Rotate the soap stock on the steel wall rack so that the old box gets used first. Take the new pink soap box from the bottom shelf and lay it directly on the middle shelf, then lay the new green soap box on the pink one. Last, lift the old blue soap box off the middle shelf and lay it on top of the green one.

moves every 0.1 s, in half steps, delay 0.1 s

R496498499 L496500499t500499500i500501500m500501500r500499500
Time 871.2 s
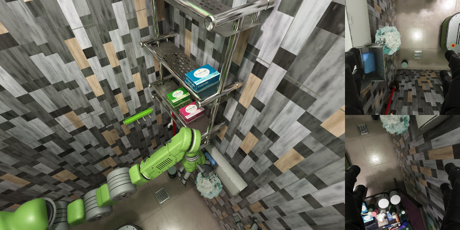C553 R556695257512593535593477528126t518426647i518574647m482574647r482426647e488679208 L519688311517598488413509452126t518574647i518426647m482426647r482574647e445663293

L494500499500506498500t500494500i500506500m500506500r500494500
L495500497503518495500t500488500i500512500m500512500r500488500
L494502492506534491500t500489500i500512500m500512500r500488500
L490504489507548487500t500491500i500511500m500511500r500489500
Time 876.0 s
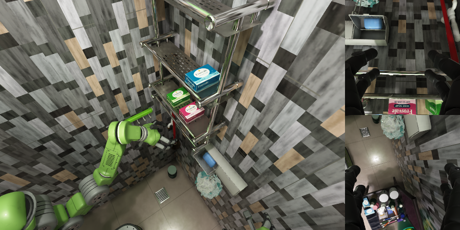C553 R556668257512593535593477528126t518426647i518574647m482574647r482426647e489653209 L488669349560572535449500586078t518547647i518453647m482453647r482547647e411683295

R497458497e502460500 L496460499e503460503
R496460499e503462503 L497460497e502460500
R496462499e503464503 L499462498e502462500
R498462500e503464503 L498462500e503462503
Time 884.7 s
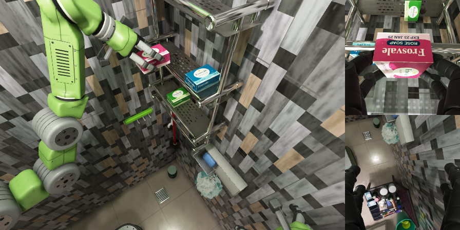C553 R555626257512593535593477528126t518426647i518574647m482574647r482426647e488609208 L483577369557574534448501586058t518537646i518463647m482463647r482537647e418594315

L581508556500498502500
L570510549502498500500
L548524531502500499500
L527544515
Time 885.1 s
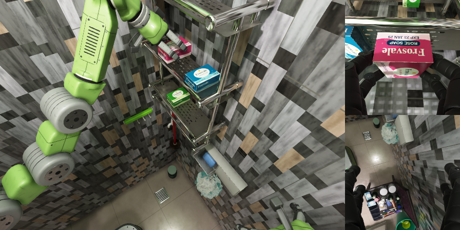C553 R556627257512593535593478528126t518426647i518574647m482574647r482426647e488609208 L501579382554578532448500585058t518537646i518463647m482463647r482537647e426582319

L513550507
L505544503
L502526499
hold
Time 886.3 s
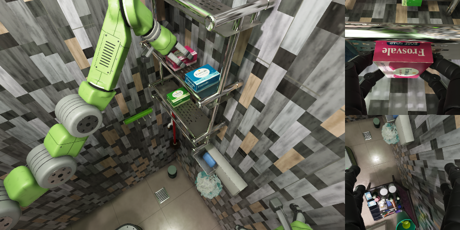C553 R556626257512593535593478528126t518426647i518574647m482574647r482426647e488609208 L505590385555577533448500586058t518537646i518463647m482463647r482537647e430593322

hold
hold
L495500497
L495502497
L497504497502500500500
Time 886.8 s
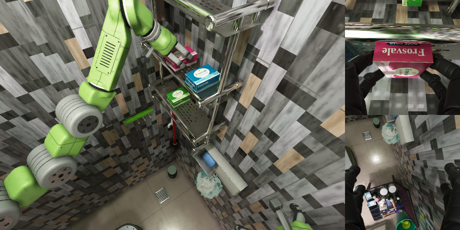C553 R556626257512593535593477528126t518426647i518574647m482574647r482426647e488609208 L505590385555577533448500586058t518537646i518463647m482463647r482537647e430593322

L497506495
L497506495
L497506495
L497504495
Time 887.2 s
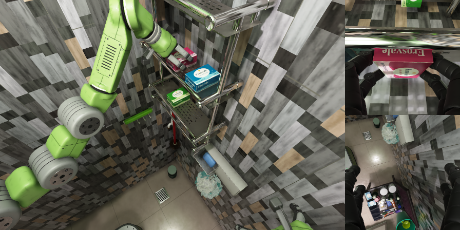C553 R556626257512593535593478528126t518426647i518574647m482574647r482426647e488609208 L505592385555577534448499586058t518537646i518463647m482463647r482537647e430595322

hold
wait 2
L497500497t500495500i500507499m500507499r500492499
Lt500499500i500501500m500501500r500499500
L497498497t500501500i500499500m500499500r500501500
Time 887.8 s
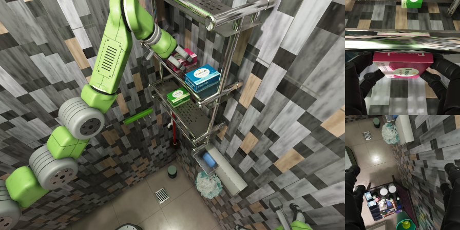C553 R556626257512593535593478528126t518426647i518574647m482574647r482426647e488609208 L505592385555576534448500586058t518537647i518463647m482463647r482537647e430596322

Lt500502500i500499500m500499500r500501500
Lt500502500i500498500m500498500r500502500
L495494495t500502500i500498500m500498500r500502500
L488482491500500498500t500507500i500492500m500492500r500508500
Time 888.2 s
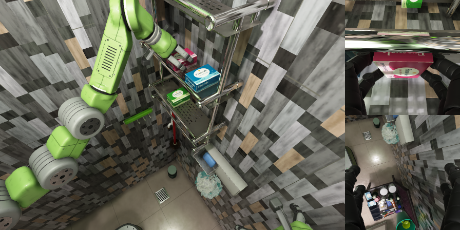C553 R556626257512593535593477528126t518426647i518574647m482574647r482426647e488609208 L505592385555577534448500586063t518539647i518461647m482461647r482539647e430596322

L479468486t500507500i500492500m500492500
L466456479501500496500
L450452471501500496500
L431458462503500497500i500499500
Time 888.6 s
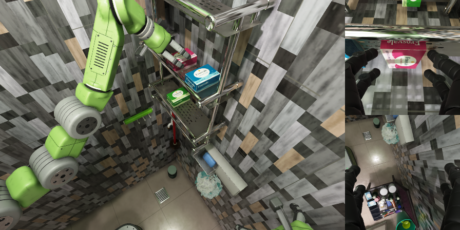C553 R556626257512593535593478528126t518426647i518574647m482574647r482426647e488609208 L500585381557575534448500586077t518546647i518453647m482454647r482546647e428594321

L417466454503500495500
L411484452503500495500
L414508457503500495500
L441548474
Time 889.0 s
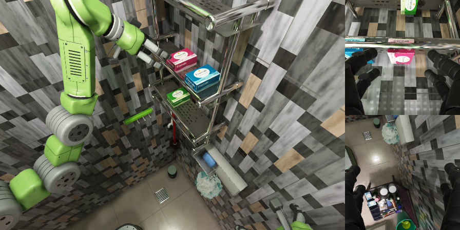C553 R556626257512593535593478528126t518426647i518574647m482574647r482426647e488609208 L483580372560571537448500585078t518547647i518453647m482453647r482547647e420599319

L467586493
L486604507498500501500
L493608511
L497606512
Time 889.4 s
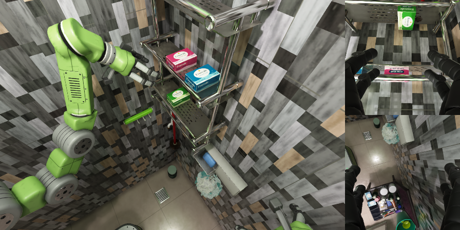C553 R556626257512593535593478528126t518426647i518574647m482574647r482426647e488609208 L476598371561570537448500585078t518547647i518453647m482453647r482547647e415618318

L503604511e486574484
L514598516
L526594519500500502500
L535582524
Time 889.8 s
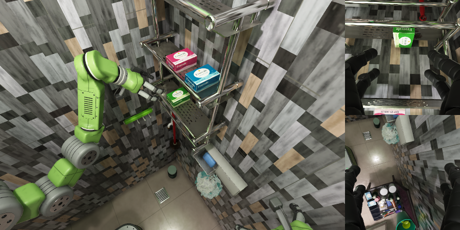C553 R555626257512593535593477528126t518426647i518574647m482574647r482426647e488609208 L479620375561571537448500585078t518547647i518453647m482453647r482547647e412636315

L541570525498500501500
L534552519
L522534512
L507514504502500500500
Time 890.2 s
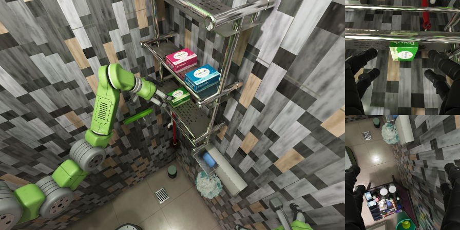C553 R556626257512593535593478528126t518426647i518574647m482574647r482426647e488609208 L487635380560572536448501585078t518547647i518453647m482453647r482547647e415644316

hold
hold
hold
hold
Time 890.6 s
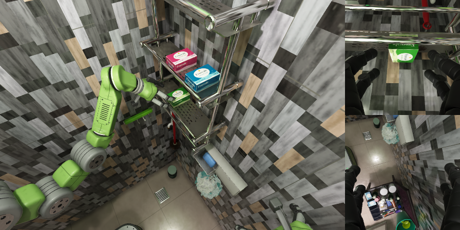C553 R555626257512593535593477528126t518426647i518574647m482574647r482426647e488609208 L487636381560572536448500585078t518547647i518453647m482453647r482547647e416645316

hold
L502498500
L502498500
hold
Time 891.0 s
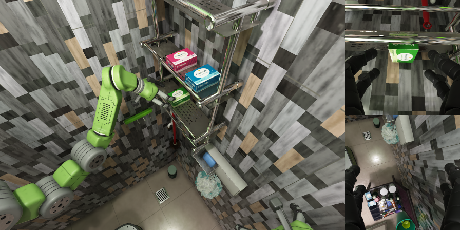C553 R556626257512593535593478528126t518426647i518574647m482574647r482426647e488609208 L488636381559572536448500585078t518547647i518453647m482453647r482547647e416645316

hold
L511504505500500502500
L527510517
L539520525497500503500
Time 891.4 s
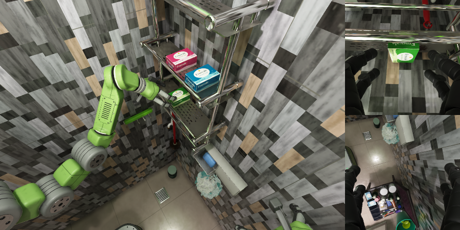C553 R555626257512593535593477528126t518426647i518574647m482574647r482426647e488609208 L490637382559573536448500586078t518547647i518453647m482453647r482547647e417645316

L544528528497500503500
L537534524499500504500
L527536517500500502500
L518532511
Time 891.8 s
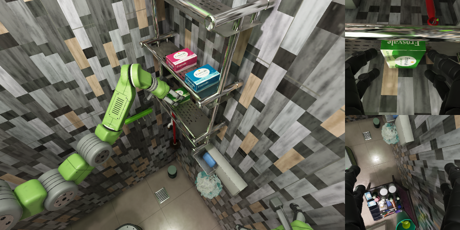C553 R556626257512593535593477528126t518426647i518574647m482574647r482426647e488609208 L498642388557575534448500586078t518547647i518453647m482453647r482547647e421641319

L513526505500500500500
L504514501
L499504498500500500500
L499500498
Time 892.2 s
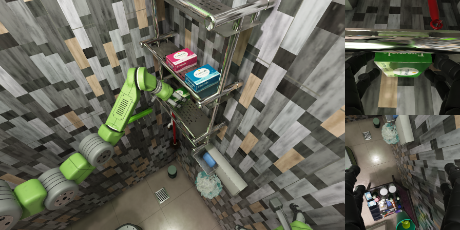C553 R555626257512593535593477528126t518426647i518574647m482574647r482426647e488609208 L501648390556575534448500586078t518547647i518453647m482453647r482547647e423643320

hold
Lt500497500i500503500m500503500r500497500
Lt500492500i500508500m500508500r500492500
Lt500488500i500512500m500512500r500488500
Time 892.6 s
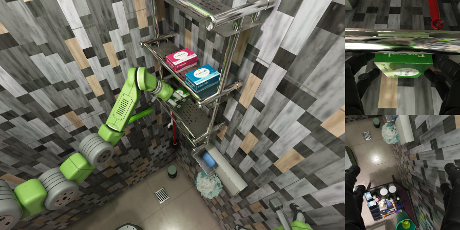C553 R556626257512593535593478528126t518426647i518574647m482574647r482426647e488609208 L502649390556576534448500586075t518545647i518454647m482454647r482546647e423643320

Lt500498500i500504500m500504500r500496500
Lt500494499i500509499m500509499r500491499
Lt500492499i500513498m500513498r500487498
hold
hold
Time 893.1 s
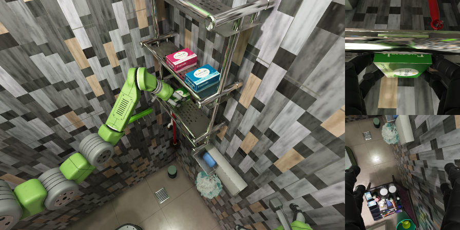C553 R556626257512593535593477528126t518426647i518574647m482574647r482426647e488609208 L502649390556576534448500586059t518537646i518463646m482463646r482538646e423643320

Lt500493499
hold
hold
hold
L497498497
L495496497
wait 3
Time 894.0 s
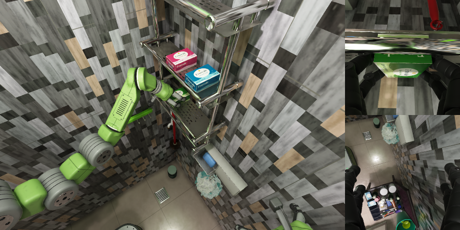C553 R556626257512593535593478528126t518426647i518574647m482574647r482426647e488609208 L501649390556576534448500586058t518537647i518463646m482463646r482537646e423643320

L497480495500500498500
L495460495
L489442493503500497500
L483432487503500495500
L464440472503500497500
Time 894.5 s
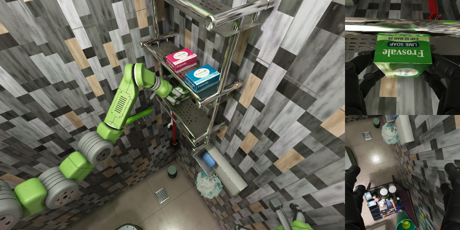C553 R556626257512593535593478528126t518426647i518574647m482574647r482426647e488609208 L501641389557574534448500586058t518537647i518463646m482463646r482537646e423640320

L441452458503500497500
L425464446
L418466442500500498500
L418460442500500498500
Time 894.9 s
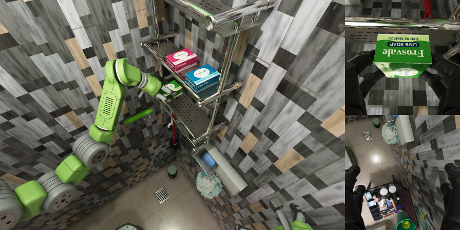C553 R556626257512593535593478528126t518426647i518574647m482574647r482426647e488609208 L489631382560572536448500586058t518537647i518463646m482463646r482537646e418641317

L426448444
L442430454500500500500
L460414463
L477402476
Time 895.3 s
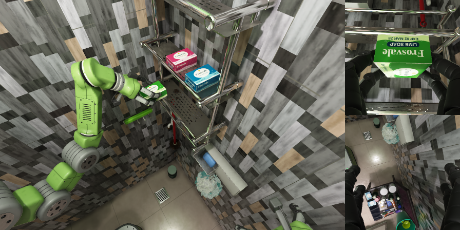C553 R555626257512593535593478528126t518426647i518574647m482574647r482426647e488609208 L474619370561570537448500585058t518537647i518463646m482463646r482537646e411640313

L491396485
L499394489
L501392490
L504394493
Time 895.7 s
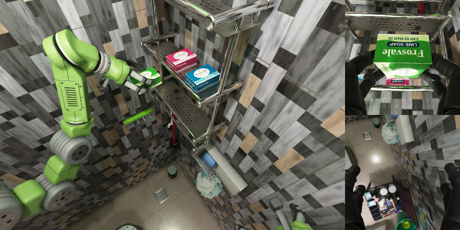C553 R556626257512593535593477528126t518426647i518574647m482574647r482426647e488609208 L471597367560571536448500585058t518537647i518463646m482463646r482537646e411620314

L515400498
L544430515500500500500
L572464535500500502500
L587490547500500502500
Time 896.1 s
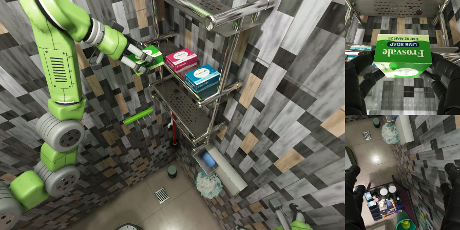C553 R555626257512593535593477528126t518426647i518574647m482574647r482426647e488609208 L476578368560572536448501586058t518537647i518463646m482463646r482537646e415600316

L590502550500500502500
L583508546500500502500
L571508539
L551510526500498498500e514462493
